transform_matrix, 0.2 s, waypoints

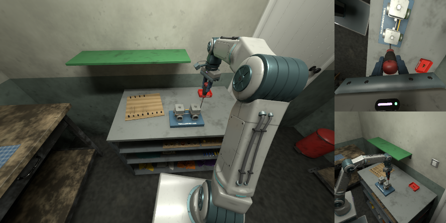R 593 6 289, 0 -2 -100, 88 47 -1, 31. Camera 3 161 672, 69 9 -72, 13 -99 0
matrix: -0.473 0.881 0.002 0.593 0.881 0.473 -0.016 0.006 -0.015 -0.006 -1.000 0.289; gripper: 0.031

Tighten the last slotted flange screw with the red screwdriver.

matrix: 0.014 1.000 0.002 0.594 1.000 -0.014 -0.015 0.006 -0.015 0.003 -1.000 0.288; gripper: 0.023
